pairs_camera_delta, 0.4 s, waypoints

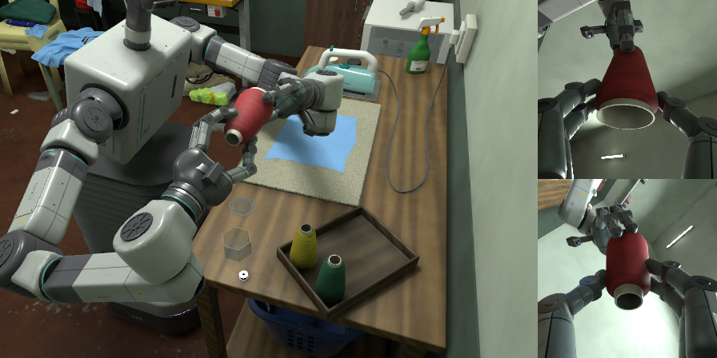R -49 -79 659, 44 -70 57, -67 -68 -32, 36, tips 0 -27 145, 12 26 146, -12 26 146. L -23 -124 706, -61 30 -73, 62 -39 -68, 58, tips 0 39 145, 12 -36 147, -12 -36 147. Camera 800, 0 -74 -67

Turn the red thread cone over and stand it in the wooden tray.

R: position x=+0 y=+0 z=+0 grip=-15 thumb thumb_x=+0 thumb_y=+19 thumb_z=-7 index index_x=+0 index_y=-15 index_z=-4 middle middle_x=+0 middle_y=-16 middle_z=-5 | L: position x=+0 y=+0 z=+0 grip=+22 thumb thumb_x=+0 thumb_y=+10 thumb_z=+0 index index_x=+0 index_y=-13 index_z=+0 middle middle_x=+0 middle_y=-12 middle_z=+0
